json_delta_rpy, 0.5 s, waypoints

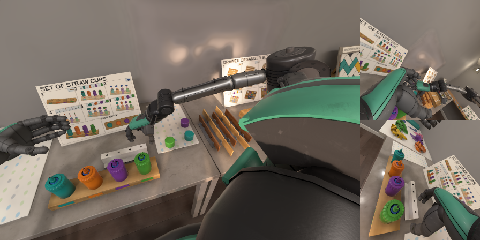R 436 -214 152, 0 0 -100, 84 55 0, 63, tips 15 10 124, 24 88 125, 6 88 125, -10 40 65, -22 39 59. L 453 -4 341, -59 -80 -6, -80 60 2, 82, tips 15 2 124, 21 -95 125, 4 -95 125, -12 -96 122, -27 -93 108. Base. Head -44 42. Camera 66 -59 613, 52 -51 -68, -70 -72 1

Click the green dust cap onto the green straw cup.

{"right": {"position": {"x": 0.5, "y": -137.9, "z": -76.0}, "rotation": {"roll": -0.1, "pitch": 0.5, "yaw": 0.0}, "grip": 0.71, "thumb": {"thumb_x": 0.0, "thumb_y": -5.0, "thumb_z": 0.0}, "index": {"index_x": 0.0, "index_y": -0.7, "index_z": 0.0}, "middle": {"middle_x": 0.0, "middle_y": -0.1, "middle_z": 0.0}, "ring": {"ring_x": 0.0, "ring_y": 0.1, "ring_z": 0.7}, "little": {"little_x": 0.1, "little_y": 0.0, "little_z": 0.9}}, "left": {"position": {"x": 0.0, "y": 0.2, "z": 0.0}, "grip": 0.85, "thumb": {"thumb_x": 0.1, "thumb_y": 0.1, "thumb_z": 0.0}, "index": {"index_x": -0.1, "index_y": 0.7, "index_z": -0.1}, "middle": {"middle_x": 0.1, "middle_y": -0.4, "middle_z": -0.1}, "ring": {"ring_x": 0.1, "ring_y": 0.4, "ring_z": -0.2}, "little": {"little_x": -0.8, "little_y": -3.6, "little_z": -1.7}}, "base": {"forward": 0.1, "left": 0.0, "turn_left": 0.0}, "head": {"pan": 0.1, "tilt": 0.0}}
